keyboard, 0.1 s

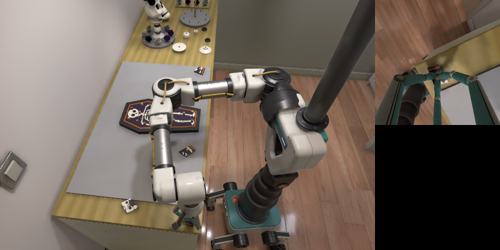R 6 896 241, 0 100 0, -47 0 88, 6, tips 0 -10 198, 8 5 199, -8 5 199. Base. Camera 920, 0 80 60, 100 1 0

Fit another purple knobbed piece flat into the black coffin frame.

> r5 z17
